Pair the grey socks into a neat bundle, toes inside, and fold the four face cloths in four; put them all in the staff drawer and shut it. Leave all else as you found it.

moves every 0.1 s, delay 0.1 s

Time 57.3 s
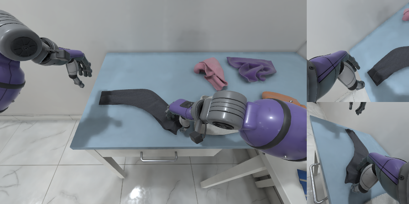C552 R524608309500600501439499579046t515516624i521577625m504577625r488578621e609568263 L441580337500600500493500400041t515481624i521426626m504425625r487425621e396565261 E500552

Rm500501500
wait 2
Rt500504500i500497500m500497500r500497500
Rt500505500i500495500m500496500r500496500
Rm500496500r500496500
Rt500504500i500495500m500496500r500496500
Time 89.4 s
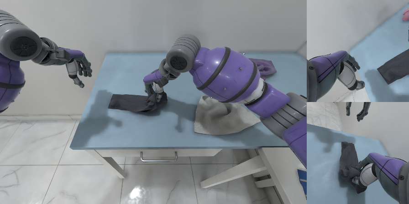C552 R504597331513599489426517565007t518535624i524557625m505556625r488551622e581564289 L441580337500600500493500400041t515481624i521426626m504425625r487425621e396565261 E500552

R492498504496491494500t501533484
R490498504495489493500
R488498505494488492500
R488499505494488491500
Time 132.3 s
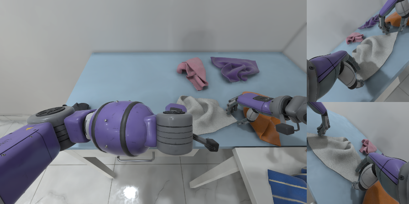C552 R579606315498600505458495591032t515523624i521570625m504570625r487570621e630533233 L522606304501600505479505402032t515477624i521430625m504429625r487429621e443576286 E500552

R500506500 L500506501
R500506500 L500505500
R500506500 L500505500
R500506500 L500506500
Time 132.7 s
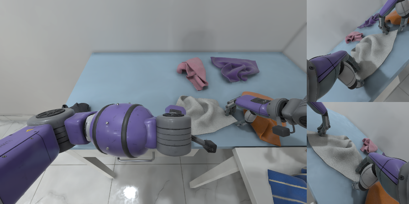C552 R579609315498600505458495591032t515523624i521571625m504570625r487570621e629534233 L522609304501600505479505402032t515477624i521430625m504429625r487429621e443577285 E500552

R500500500 L500499500
hold
hold
hold
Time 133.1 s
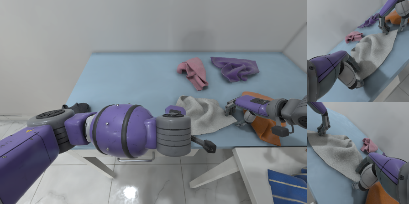C552 R579609315498600505458495591032t515523624i521570625m504570625r487570621e629534233 L522609304501600505479505402032t515477624i521430625m504429625r487429621e443577285 E500552

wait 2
Rt500503500i500498500m500498500r500498500 Lt500498500i500502500m500502500r500502500
R500501500t500506500i500495500m500495500r500495500 Lt500495500i500505500m500505500r500505500
R500502500 Lm500505500
Rt500505500i500495500m500495500r500495500 L500501500t500496500i500505500m500505500r500505500
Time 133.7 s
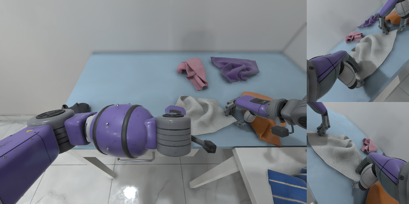C552 R579609315498600505458494591026t515527624i521568625m504567625r487567622e629534234 L522609304501600505479505402026t515474624i521433625m504433625r487432622e443577285 E500552

Rt500505500i500495500m500495500r500495500 L500502500t500496500i500505500m500505500r500505500
R500503500i500495500m500495500r500495500 L500503500t500496500i500505500m500505500r500505500
Rt500505500i500495500m500495500r500495500 L500503500t500496500i500505500m500505500r500505500
Rt500505500i500495500m500495500r500495500 L500503500t500496500i500506500m500505500r500505500
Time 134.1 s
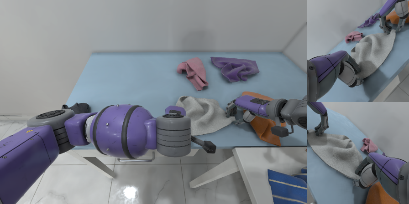C552 R579609315498600505458494591016t515531625i521562626m504561625r487561622e629535234 L522609304501600506479506402016t515469624i521439626m504438625r487438622e443577285 E500552

Rt500506500i500494500m500495500r500495500 L500503500t500496500i500506500m500505500r500505500
Rt500506500i500494500m500495500r500495500 Lt500495500i500507500m500505500r500505500
R501503499t500506500i500494500m500495500r500495500 Lt500495500i500508499m500505500r500505500
Rt500507499i500493499m500495500r500495500 L500504499499500500500t500495500i500508499m500505500r500505500
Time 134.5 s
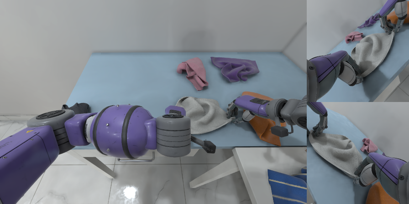C552 R579609315498600506458494591006t515536625i521557626m504556625r487555622e630534234 L522609305501600506479506402007t515466625i521444627m504444625r487444622e443577285 E500552

R501503499t500508499i500498499m500495500r500495500 L500503499t500494500i500508498m500505500r500505500
Rt500506499m500494500r500495500 Lt500492499i500503499m500506500r500505500
Rt500504499m500496499r500496500 Lt500497499m500506500r500505500
R501503500t501515494i499490497m500496497 Lt500490497i499506498m500503498
